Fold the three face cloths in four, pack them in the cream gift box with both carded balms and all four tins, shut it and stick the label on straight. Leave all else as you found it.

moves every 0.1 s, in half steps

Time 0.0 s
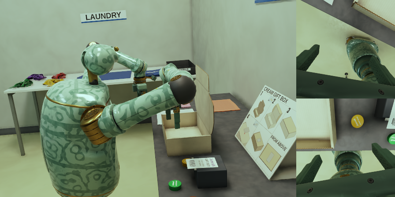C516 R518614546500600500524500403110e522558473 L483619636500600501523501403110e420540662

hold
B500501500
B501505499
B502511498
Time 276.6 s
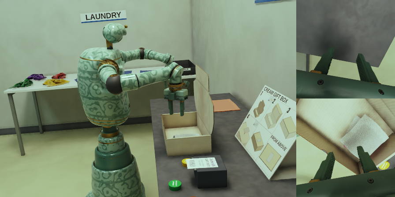C516 R527621592500600500583499444050e456573577 L531635784500600500400500498050e481571835

R499496528500494500497 L500498500500500497497
R499494555500488497494 L500498497500500497494
R499494566500486497500 L502500496
R499496566500486497497 L502500496500500497497
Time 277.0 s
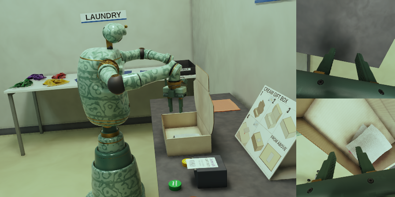C516 R527621603502600499587498451041e458573577 L531635783501600500400501498041e481571835

R499496569500484497500 L502498493
R500496571500484497496 L502498493500500497496
R500496574499484499500 L503498492500500497500
R501498575499484499497 L505500490500500497496
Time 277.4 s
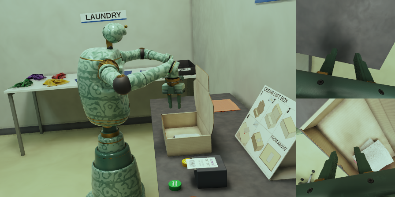C516 R527620619504600499592496461034e464575579 L532635782504600500400504498033e481571835

R501498578501482499500 L506500489500500497500
R500498579501482499495 L508500488500500497496
R499498582500482497500 L509498486499500496500
R502498585500480497496e551500529 L508498485499500496495
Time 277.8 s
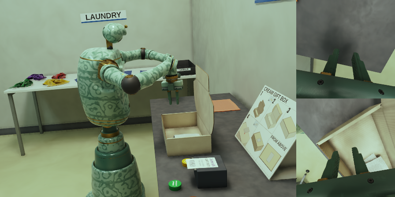C516 R528620636505600499596495474025e474576584 L534634779506600500400506498024e483572833

R503498586500478497500 L509500483500500497500
R503498589500478497495 L511500482500500497496
R502500591500480497500 L512500481500500497500
R505500591500480494497 L512498481500500494496
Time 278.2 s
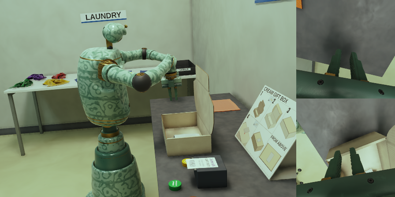C516 R529620655508600500599492489017e486577592 L536635775508600500400508498016e486572831

R510502594500484492500 L517500477500500492500
R519506597500492489496 L521500473500500489497
R531512602501496486500 L527502467499500487500
R541516604501494486497 L531504463501500486497
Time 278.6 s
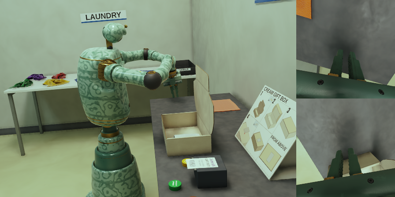C516 R534622676516599500599484496010e499578606 L541635769516599500401516498010e489572827

R550522601501494486500 L536506462501500486500
R557524594501496486500e542534589 L538506462499500487500
R560528586501496486500 L541506462499500487500
R561530572501496486497 L542506466499500487497
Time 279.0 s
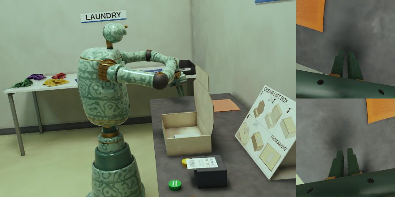C516 R546627695524597500597476500003e509584625 L550637761525597500403525498004e495575821

R560530556501496486500 L544506471501500486500
R558530542502496487500 L543508476501500486500
R557534526502498487500 L543514482500500489500
R557536518500498489500 L544518486500500489500
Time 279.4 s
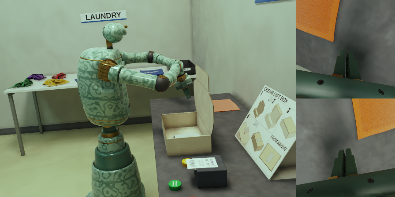C516 R558634703532595501595468502003e511591636 L559639756533594501406533498004e499577815

R556538514500500489500 L549522488500500489500
R556542514500500489500 L550528489500500489500
R558544509502500487500 L550532489499500490500
R558544507500500489500 L550534492499500490500
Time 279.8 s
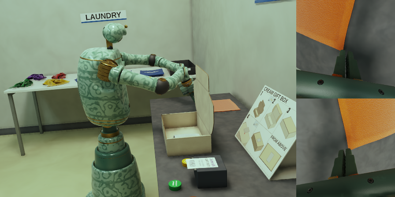C516 R570643707539592501592461502003e510596644 L570646754540592501408540498004e502583808

R555544504500500489500 L551534494500500489500
R555546504502500490500 L553536495500500489500
R555548501502500490500 L551538496499500490500
R552544498500500492500 L547536498500500492500
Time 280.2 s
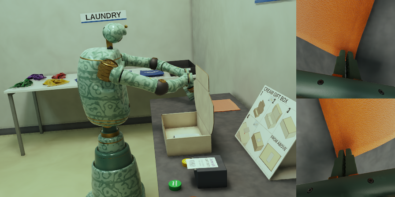C516 R582653708545589501589455502003e510599651 L581654753546589501411546498004e504588801

R533528497500500494500 L530522500500500494500
R513510496
L500498500
hold
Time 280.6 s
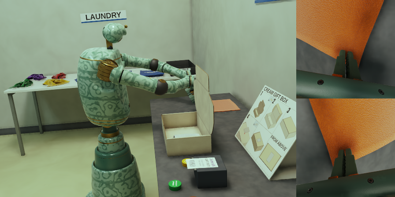C516 R584655708546589501589454502003e509600654 L584655753547588501412547498004e504590798

hold
hold
hold
R500500500 L500500500
R500502500 L500502500
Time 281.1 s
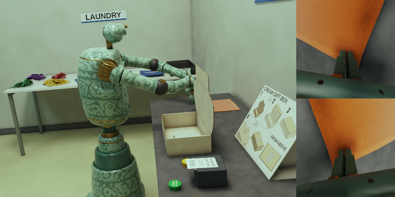C516 R585655708546589501589454502003e509600654 L584656753547588501412547498004e504590798

R500502500 L500504500
R500502500 L500502500
hold
R500502500 L501502499
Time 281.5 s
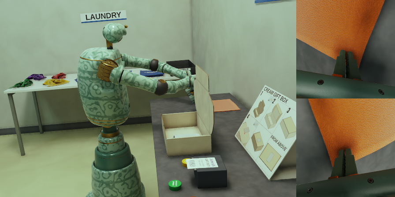C516 R585656708546589501589454502003e509600655 L584656753547588501412547498004e504591798

hold
R501502499 L500502500
L500500500
R500500500 L501502501
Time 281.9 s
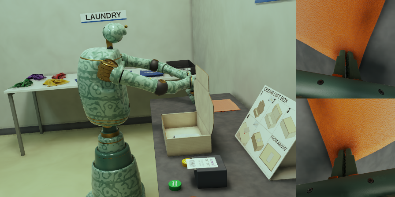C516 R585656707546589501589454502003e509600655 L584657753547588501412547498004e505591797

R500502500
L500502500
R500500500
hold
hold
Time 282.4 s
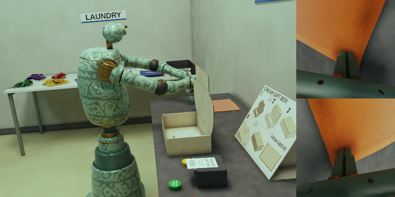C516 R585657708546589501589454502003e509600655 L585657753547588501412547498004e505591797

R494500500 L494500500
R486500497 L486500497
R478502496 L478502496
R475502496 L475502496500500503500
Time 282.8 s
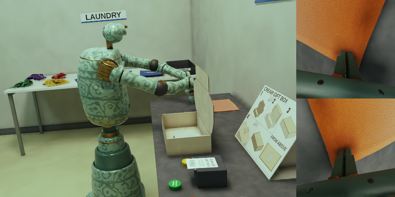C516 R583657707547588501588453502003e509601653 L582657752547588501412547498004e504591798

R473502495500500503500 L475502496
R475502496 L475502496500500503500
R475502496500500503500 L475502496
R473502495 L472502496500500503500
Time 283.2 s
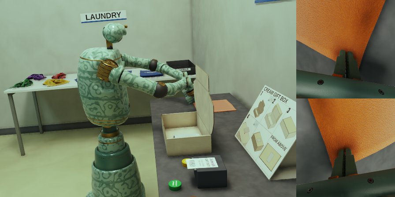C516 R578657706545589501589455502003e508603648 L577657751546589501411546498004e503591801

R472502493500500503500 L472504496
R471502495 L471504495500502503500
R469502496498502504500 L469502496501500504500
R469504496 L466504496
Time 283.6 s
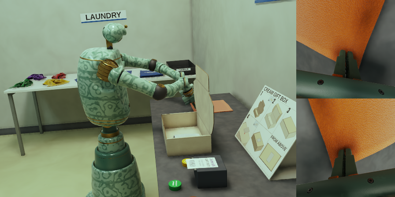C516 R572657705544590501590456502003e507604644 L571658750545589501411545498004e502591804

R468504494500500503500 L466504496500500503500
R466502493500500503500 L465502494498502504500
R466502493 L465504494500500506500
R465504494498500504500 L465504494
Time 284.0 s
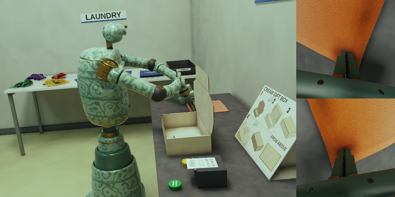C516 R565657704543590501590457501003e505606640 L564658749543590500410543498004e500591807

R463504493 L462504494500500503500
R462502494501500504500 L462504494501500504500
R461502493501500504500 L462504494
R462504491498500504500 L461504493500500506500
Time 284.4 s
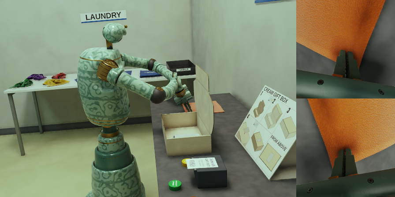C516 R557657703541591501591459501003e504607636 L557658748542591501409542498004e499591809

R461504493498500504500 L459504494
R461502493 L459504494
R461502493500500503500 L459504494501500504500
R461504493498500504500 L459504494
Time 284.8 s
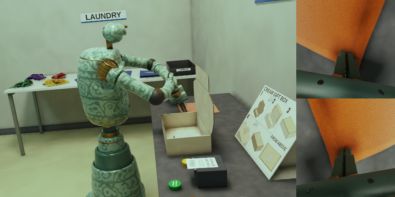C516 R549657702540592501592460502003e502608633 L549658747540592501408540498004e498592811

R462504494498500504500 L459504494500500506500
R462502494500500506500 L461504496
R462504494 L462504494
R463504493 L462504494501500504500
